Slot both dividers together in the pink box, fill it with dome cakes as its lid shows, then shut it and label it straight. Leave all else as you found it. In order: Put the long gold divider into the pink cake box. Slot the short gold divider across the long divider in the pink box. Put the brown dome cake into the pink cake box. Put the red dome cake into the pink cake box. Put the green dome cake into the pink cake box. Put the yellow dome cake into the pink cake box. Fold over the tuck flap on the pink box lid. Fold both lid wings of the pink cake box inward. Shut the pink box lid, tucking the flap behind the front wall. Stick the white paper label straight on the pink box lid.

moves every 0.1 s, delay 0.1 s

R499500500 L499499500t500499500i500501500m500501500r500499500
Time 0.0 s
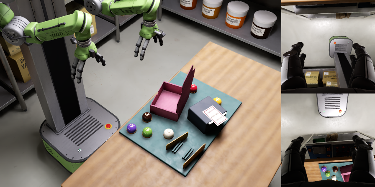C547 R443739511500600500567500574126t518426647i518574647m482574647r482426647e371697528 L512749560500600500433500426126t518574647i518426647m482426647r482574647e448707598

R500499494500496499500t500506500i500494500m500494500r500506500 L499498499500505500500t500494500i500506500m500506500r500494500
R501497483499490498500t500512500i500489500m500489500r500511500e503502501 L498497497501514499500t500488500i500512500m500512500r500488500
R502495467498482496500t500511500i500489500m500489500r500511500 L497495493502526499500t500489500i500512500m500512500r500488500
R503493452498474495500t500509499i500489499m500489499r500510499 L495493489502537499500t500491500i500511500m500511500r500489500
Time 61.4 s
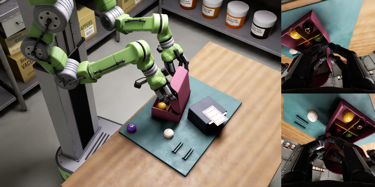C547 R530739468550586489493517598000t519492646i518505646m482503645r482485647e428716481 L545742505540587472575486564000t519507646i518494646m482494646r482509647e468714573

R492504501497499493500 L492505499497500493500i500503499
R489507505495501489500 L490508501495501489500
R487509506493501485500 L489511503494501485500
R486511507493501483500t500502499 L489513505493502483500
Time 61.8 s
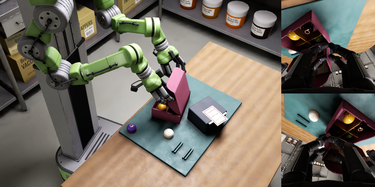C547 R527741468559579485494523597000t519492646i518505646m482503645r482485647e420718482 L542744505550581468573481566000t519507646i518494646m482494646r482509647e463715579

R486513506493501482500 L490514505492502482500i500504498
R487514505492501482500 L492514505492501482500
R489513504493500483500 L493514505493501483500
R492511503494500486500 L495512504495501486500
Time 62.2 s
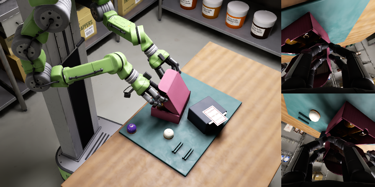C547 R522745470576560476503534594000t519492646i518505646m482503645r482485647e400717479 L539749506567562460567471568000t519507646i518494646m482494646r482509647e455715593

R494509502495500490500 L496510503496501490500i500504499
R497506501497500494500 L498507502498501494500
Ri500497498
hold
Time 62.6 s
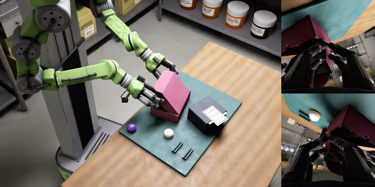C547 R520748471583549473507538592000t519492646i518505646m482504645r482487646e392716475 L538751507574552456564466569000t519507646i518494646m482493646r482508647e453715601

hold
Rt500500499i500498499m500499500
R500499498t500496500i500504500m500504501r500500499
Rt500491500i500511500m500510501r500498500
R500499498t500491501i500513501m500511501r500497501
R499500500i500509501
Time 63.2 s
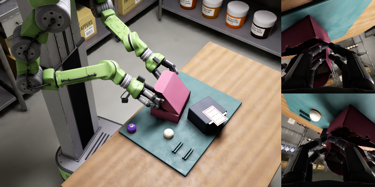C547 R520748470583549473507539592004t519488646i518509646m482508646r482487645e392716475 L538751507574552456564466569000t519507646i518494646m482493646r482508647e453715601

R496500501
R492501503t500500501
R488502504t500499500i500502500m500503500r500497500
R484502506m500502500
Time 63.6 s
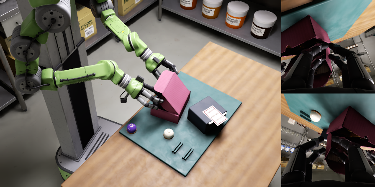C547 R518748471583549473507538592019t519482647i518517647m482516647r482485647e390715474 L538751507574552456564466569000t519507646i518494646m482493646r482508647e453715601

R482502507i500501500
R482501507500499501500
R484498505499499504500t500497500i500502500m500504500r500497500
R488488502495496513500t500492500i500508500m500509500r500491500
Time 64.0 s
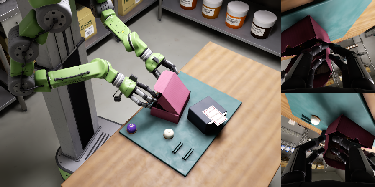C547 R511749473583549474507538592021t519481646i518519647m482518647r482482647e386712468 L538751507574552456564466569000t519507646i518494646m482493646r482508647e453715601

R492478500491492522500t500488500i500512500m500513500r500488500
R494468502489486527500m500510500r500490500e521506521 Li500503498
R496463507489483528500e535510521 Le500501500
R508460513490480526500 L501501501
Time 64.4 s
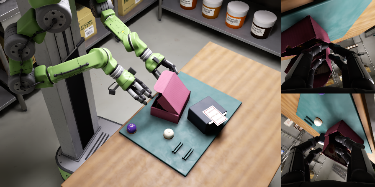C547 R506741474570567475486547587042t519471646i518528647m482529647r482472647e388711471 L538751507574552456564466569000t519507646i518494646m482493646r482508647e453715601

R523461517491478524500 Li500503499
R539467517492477522500
R550475515492476521500 Li500504499
R556489511492476520500
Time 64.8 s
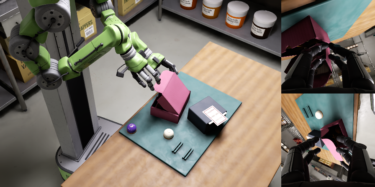C547 R513727480551585483446546570046t519469646i518531647m482531647r482469647e416713479 L538751507574552456564466569000t519507646i518494646m482493647r482508647e453715601

R555503508493478518500
R545511505494482514500
R532513504496487509500
R516510502498493505500
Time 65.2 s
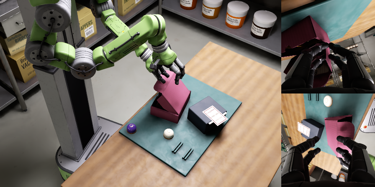C547 R534727484531594487417534545046t519469646i518531647m482531647r482469647e447704483 L538752508574552456564466569000t519507646i518494646m482493646r482508647e453715601

hold
hold
hold
hold
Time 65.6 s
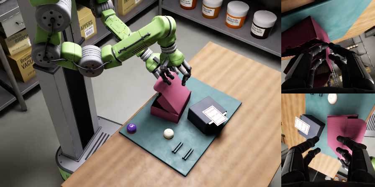C547 R539729484528595487413530539046t519469646i518531647m482531647r482469647e452703484 L538752508574552456564466569000t519507646i518494646m482493646r482508647e453715601

R497504502500501499500
R496508504500502499500 Lm500505498
R496508503500502500500 Lt500500499i500500499m500502499r500496499
R497504501 Lt500504500i500495500m500496499r500502499
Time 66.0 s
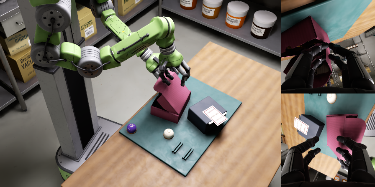C547 R538731485528595487414531541046t519469646i518531647m482531647r482469647e451704484 L538752508574552456564466569000t519507646i518494646m482493647r482508647e453715601

Lt500507501i500491501m500493500r500506500
L498500500i500492501m500492500r500507500
R499500500 L491499505
L483499510m500497500
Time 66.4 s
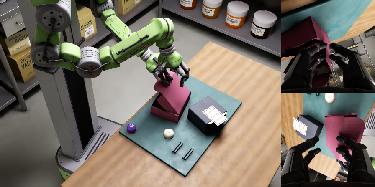C547 R537732485528595487414531541046t519469646i518531647m482531647r482469647e450704484 L538752508574552456564466568010t519513646i518487647m482487646r482513647e453715601

L482498511501501501500t500501500r500501500
L487497508503503502500t500503500i500497500m500498500r500502500
Ri500501500 L495496505509507506500t500508500i500492500m500493500r500507500
Rm500501500 L501496503514513509500t500513500i500487500m500487500r500513500
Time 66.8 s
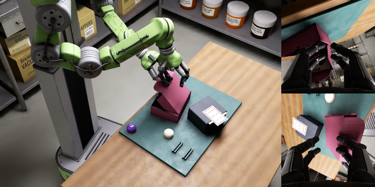C547 R537732485528595487414531541045t519469646i518530647m482530647r482469647e450704484 L532751511572554456566466567014t519515647i518485647m482484646r482516647e452712607

L504496503516518511500t500511500i500488500r500512500
L505498506516522512500
L508499508516524512500
L512499508516527512500
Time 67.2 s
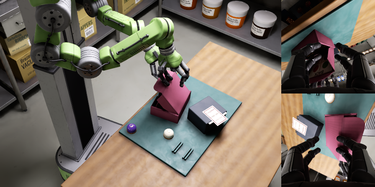C547 R537732485528595487414531541046t519469646i518531647m482531647r482469647e451704484 L533751514553572456584465542040t519528647i518472647m482472646r482528647e445711596

L517500506517528513500
Rm500501500 L521500503517528513500
L524500499517528513500
Ri500501500 L524501494517527513500
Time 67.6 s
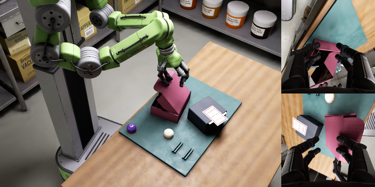C547 R537732485528595487414531541046t519469646i518531647m482531647r482469647e450704484 L539752516523589460597475500042t519529647i518471647m482471646r482529647e459714577

L521504489516525512500
Ri500501500 L515507486513521510500
L506511485509514507500
L498514485505507503500
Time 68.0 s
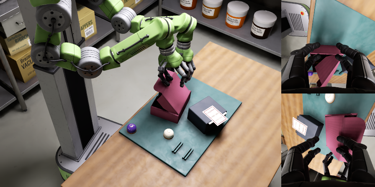C547 R538732485528595487414531541046t519469646i518531646m482531647r482469647e450704484 L547754513495597477592496462042t519529647i518471647m482471646r482529647e484710563

L495514490
L496512496
L497508499
hold
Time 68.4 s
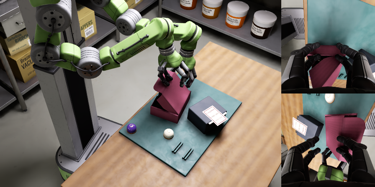C547 R537732485528595487414531541046t519469646i518531646m482531647r482469647e450704484 L547758509492598481590499456042t519529647i518471647m482471646r482528646e488710560

Lm500500501
hold
R499501499
R495505501 Lm500500502
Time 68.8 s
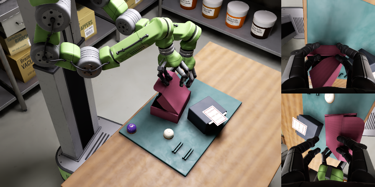C547 R537732486528595487414531541046t519469646i518531646m482531647r482469647e450704484 L547758509491598480590499456042t519529647i518471647m482471646r482528646e488710560

R489510504500501500500i500500501 Lr500501501
R481514508501501502500 Lm500500502
R476515511502500503500m500499500
R475514512503500506500i500501500m500499500 Lr500502501
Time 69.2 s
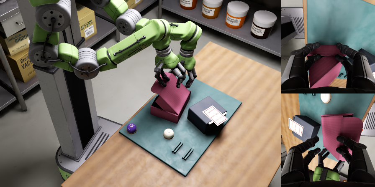C547 R533735487527595487414530542045t519469646i518530647m482531647r482469647e447706484 L547758509491598480590499456042t519529647i518471647m482471646r482528646e488710560

R476512511504500509500m500499500
R480512509506500512500m500501500 Lm500499502
R484514507505500511500m500501500
R490515505497500495500e477506497 Lr500502501
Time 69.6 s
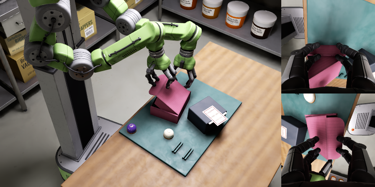C547 R523741492516598492412518544046t519469646i518531647m482531647r482469647e442706484 L547758508491598480590499456042t519529647i518471647m482472646r482529646e488710560

R494516503488500476500
R498514501486500469500 Lm500499502
R503510498488500473500 Lr500503502
R510510495495500487500m500499500
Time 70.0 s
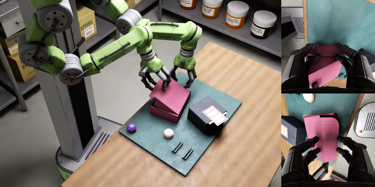C547 R521747493536591481418541540046t519469646i518531647m482531647r482469647e428712481 L547758508491598480590500456042t519529647i518471647m482472646r482529646e488711560

R515510493501500500500
R518509492504500509500 Lm500497502r500501501
R516507493506499512500i500499499
R509505496505499509500 Lm500497502
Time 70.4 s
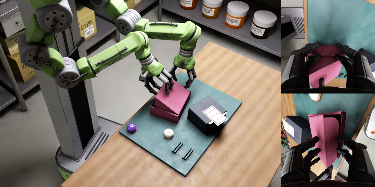C547 R526751491542588479421547540047t519469646i518532647m482532647r482469647e429714481 L547758508491598480590499456042t519529647i518471647m482472647r482529647e488711560

R501504499502500504500 Lm500497501r500502500
R497505501501500502500
R495505502502500503500 Lm500497501r500503500
R492505503505500509500t500501500i500498500m500497500r500502500
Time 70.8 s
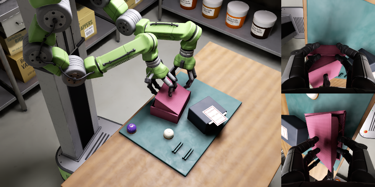C547 R527753490534593483417538541047t519468646i518532646m482532647r482468647e434714482 L547758508491598480590500456042t519529647i518471647m482471647r482529647e488711560

R491504504507500514500t500507499i500492499m500491498r500510498
R494502503505500511500i500491499m500491498
Rt500506499m500493499r500511498
Rt500496501i500505501m500506501r500496501 Lm500497502
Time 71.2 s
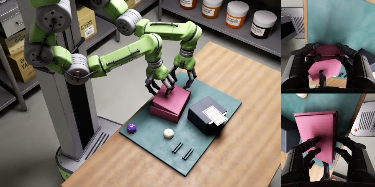C547 R524754492521597490413523543037t519473646i518526646m482525645r482472646e438712483 L547758508491598480590500456042t519529647i518471647m482471646r482529646e488711560

Lm500497502
Rr500492501 Lr500503501
R500501499499500499500r500497500 Lm500496502
R498506499496500493500 Lr500503501
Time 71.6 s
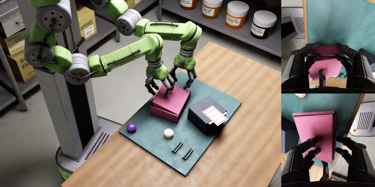C547 R524755492520598491412522543044t519469647i518530646m482530646r482469647e438712483 L547758508491598481590500456042t519529647i518471647m482471646r482529646e488711560

R495512500493499487500r500501500
R493515501494499486500
R493514502495500489500
R495510502497500493500r500502500 Lr500504501
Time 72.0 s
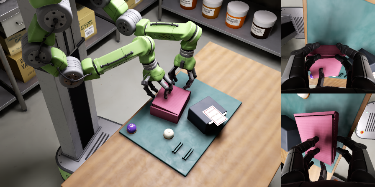C547 R523758492533593484416537540046t519469647i518531646m482531646r482467647e429715481 L547758508491598480590500456042t519529647i518471647m482471646r482529646e488711560

R497505501499500496500 L498506501
R497493500r500503500 L498498501501498500500m500495502
R496481499501502500500t500503500i500497500m500498500r500504500 L499488501501495500500t500497500i500503500m500500501r500499501
R495474494503508501500t500505500i500495500m500496500r500505500 L501481502501485501500t500491500i500509500m500509500r500491500
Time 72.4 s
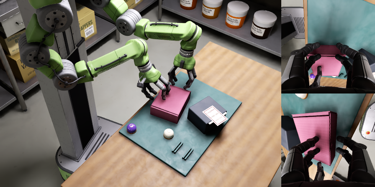C547 R521760492540590481419544539046t519469647i518531646m482531646r482469647e424716480 L547758509491598481590500457042t519529647i518471647m482471647r482530647e488710560

R494475486505515502500t500506500m500496500r500505500 L503479504502474502500t500488500i500512500m500515499r500487500
R497478474508524503500t500506500i500495500m500496500r500505500 L505484506503462503500t500498500i500505500m500507499r500493499
R501482462510533503500i500496500m500496500r500505500 L508488506503454504500t500493498i500511497m500511497r500489497
R506485452513540504500m500496500 L509492507503450505500t500497500i500503500m500503500r500497500
